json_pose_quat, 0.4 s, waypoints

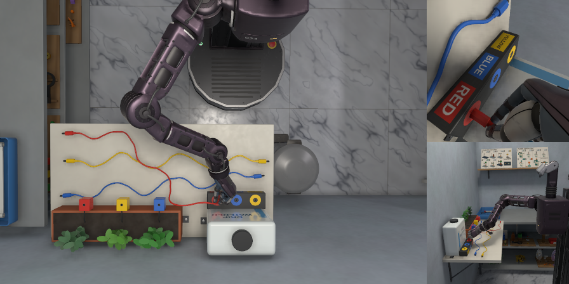R 617 -118 75, 78 -42 -47, 40 91 -14, 0, tips 11 32 105, 13 47 106, 5 36 61, -8 34 54, -18 33 48. Base. Camera 399 -160 1207, 2 2 -100, 0 100 2
{"arm": {"position": [0.617, -0.118, 0.075], "rotation": [0.490, 0.142, 0.844, -0.165], "gripper": 0.000, "thumb": [0.011, 0.032, 0.105], "index": [0.013, 0.047, 0.106], "middle": [0.005, 0.036, 0.061], "ring": [-0.008, 0.034, 0.054], "little": [-0.018, 0.033, 0.048]}, "base": [0.000, 0.000, 0.000]}

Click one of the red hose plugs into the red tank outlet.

{"arm": {"position": [0.616, -0.119, 0.069], "rotation": [0.486, 0.138, 0.847, -0.164], "thumb": [0.015, 0.053, 0.096], "index": [0.017, 0.025, 0.096], "middle": [0.005, 0.036, 0.057], "ring": [-0.008, 0.034, 0.051], "little": [-0.018, 0.033, 0.046]}, "base": [-0.001, 0.000, 0.000]}
